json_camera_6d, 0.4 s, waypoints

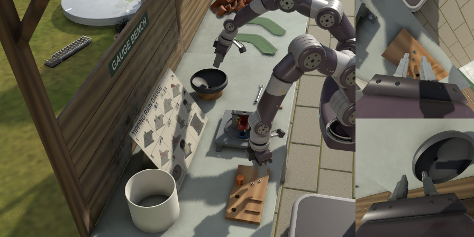R 188 -261 2079, -20 65 73, -43 61 -66, 39. L 292 185 1605, 11 76 64, 31 58 -75, 31. Base. Camera 1274, -11 -76 -64
{"right": {"position": [0.188, -0.261, 2.079], "rotation": [0.882, 0.445, -0.154, -0.426, 0.615, -0.664], "gripper": 0.039}, "left": {"position": [0.292, 0.185, 1.605], "rotation": [0.946, -0.278, 0.169, 0.306, 0.583, -0.753], "gripper": 0.031}, "base": [0.000, 0.000, 0.000]}

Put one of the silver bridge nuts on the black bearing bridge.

{"right": {"position": [0.188, -0.261, 2.079], "rotation": [0.882, 0.445, -0.154, -0.426, 0.614, -0.665], "gripper": 0.039}, "left": {"position": [0.294, 0.194, 1.615], "rotation": [0.959, -0.250, 0.130, 0.258, 0.595, -0.761], "gripper": 0.021}, "base": [0.000, 0.000, 0.000]}
